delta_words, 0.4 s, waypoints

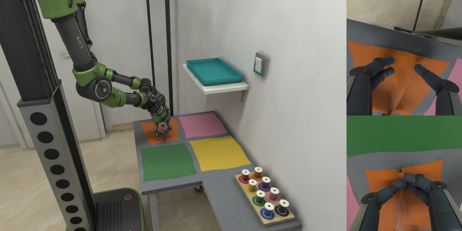R -81 741 1081, 0 100 0, -98 0 -21, 0, tips 0 -6 142, 12 8 144, -12 9 145. L -109 739 1276, 1 100 0, 94 -1 34, 38, tips 0 28 146, 12 -27 147, -12 -27 147. Base. Camera 777, -2 50 87, 100 3 0

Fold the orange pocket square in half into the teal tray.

R right 0t500514493i500490496m500489495 L left 3 down 5 near 1 tipaway 0 close 3t500499500i500502500m500501500 B500500500
